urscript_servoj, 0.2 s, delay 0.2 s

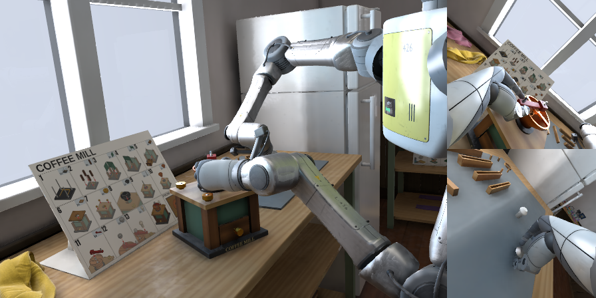R joints 69 78 -108 109 -104 86 -18, 353 -467 26, -16 5 -99, -43 -90 3, 21, tips 14 25 134, 17 77 136, 7 47 80, -11 44 71. L joints 14 13 -37 124 18 -46 86, 546 -78 215, 5 -97 -24, -100 -5 0, 9, tips 16 -33 135, 17 -68 136, 7 -47 80, -11 -43 71. Torso joints 750. Base. Camera 514 845 473, 0 -97 -23, -100 2 -8
servoj([1.2009, 1.3629, -1.8844, 1.8976, -1.8142, 1.4967, -0.3138]) # right
rq_move(203) # right
set_thumb([0.014, 0.025, 0.134]) # right
set_index([0.017, 0.077, 0.136]) # right
set_middle([0.007, 0.047, 0.080]) # right
set_ring([-0.011, 0.044, 0.071]) # right
servoj([0.2501, 0.2267, -0.6531, 2.1686, 0.3063, -0.8037, 1.5047]) # left
rq_move(234) # left
set_thumb([0.016, -0.033, 0.135]) # left
set_index([0.017, -0.068, 0.136]) # left
set_middle([0.007, -0.047, 0.080]) # left
set_ring([-0.011, -0.043, 0.071]) # left
set_torso([0.750])
set_base([0.000, 0.000, 0.0000])

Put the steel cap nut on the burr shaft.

servoj([1.1950, 1.3735, -1.8863, 2.0009, -1.9497, 1.4928, -0.1153]) # right
rq_move(204) # right
set_thumb([0.014, 0.024, 0.134]) # right
set_index([0.017, 0.077, 0.135]) # right
set_ring([-0.011, 0.044, 0.072]) # right
servoj([0.2505, 0.2259, -0.6531, 2.1676, 0.3057, -0.8042, 1.5048]) # left
rq_move(235) # left
set_base([0.000, 0.000, 0.0003])
